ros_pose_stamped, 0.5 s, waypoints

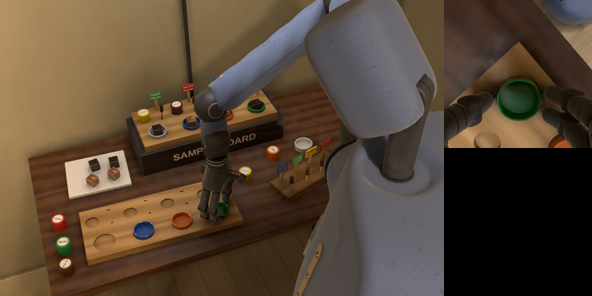R 474 -532 48, 1 0 -100, 20 98 0, 63, tips 0 -43 176, 15 42 178, -15 43 178. Base. Camera 110 559 1298, 23 -71 -66, -96 -27 -4
pose: {position: {x: 0.4736, y: -0.5323, z: 0.0482}, orientation: {x: 0.102, y: 0.995, z: 0.002, w: 0.003}}
gripper: {position: 0.0634}
thumb: {thumb_x: 0.0000, thumb_y: -0.0434, thumb_z: 0.1765}
index: {index_x: 0.0152, index_y: 0.0424, index_z: 0.1782}
middle: {middle_x: -0.0152, middle_y: 0.0427, middle_z: 0.1783}
base: {forward: 0.0000, left: 0.0000, turn_left: 0.000}

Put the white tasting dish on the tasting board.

pose: {position: {x: 0.4689, y: -0.5412, z: 0.0700}, orientation: {x: 0.128, y: 0.992, z: -0.002, w: 0.002}}
gripper: {position: 0.0753}
thumb: {thumb_x: 0.0000, thumb_y: -0.0496, thumb_z: 0.1765}
index: {index_x: 0.0152, index_y: 0.0482, index_z: 0.1782}
middle: {middle_x: -0.0152, middle_y: 0.0482, middle_z: 0.1782}
base: {forward: -0.0001, left: 0.0000, turn_left: 0.000}
